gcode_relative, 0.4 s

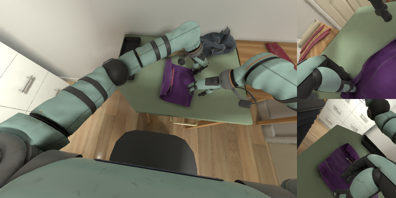R 396 -159 803, -1 0 -100, 16 99 0, 23, tips 13 22 104, 18 57 105, 4 57 105. L 528 -168 773, 0 3 -100, 9 100 3, 0, tips 13 -33 106, 18 -44 106, 4 -40 106. Base. Camera 205 8 1207, 33 8 -94, 13 -99 -4

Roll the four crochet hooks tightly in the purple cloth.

T1 G91 G1 X0.0 Y0.0 Z0.0 A0.0 B0.0 C0.0 S22.9
T2 G91 G1 X0.3 Y0.3 Z-0.3
T2 M100 (thumb) 0.6 -5.3 -2.0
T2 M100 (index) -0.1 3.5 -0.6
T2 M100 (middle) 0.0 1.4 -0.6
